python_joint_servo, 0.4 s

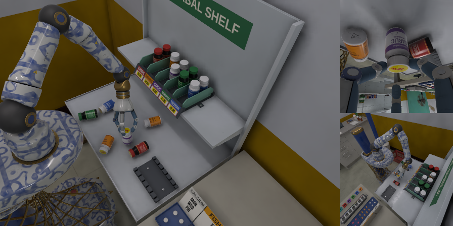R joints -40 53 -34 112 0 47 78, 397 -40 846, -31 -52 -80, 46 -81 35, 48, tips 0 -26 147, 30 16 148, -32 18 147. Torso joints 569. Base. Camera 142 -658 1728, 42 50 -76, 81 -59 5
arm.servo_j([-0.699, 0.928, -0.593, 1.951, 0.001, 0.821, 1.362])
arm.gripper.move(0.048)
arm.move_thumb(0.000, -0.026, 0.147)
arm.move_index(0.030, 0.016, 0.148)
arm.move_middle(-0.032, 0.018, 0.147)
torso.move(0.569)
base.move(0.000, 0.000, 0.000)

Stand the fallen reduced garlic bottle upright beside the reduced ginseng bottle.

arm.servo_j([-0.688, 0.961, -0.578, 1.944, 0.014, 0.793, 1.366])
arm.gripper.move(0.044)
arm.move_thumb(0.000, -0.024, 0.146)
arm.move_index(0.027, 0.013, 0.147)
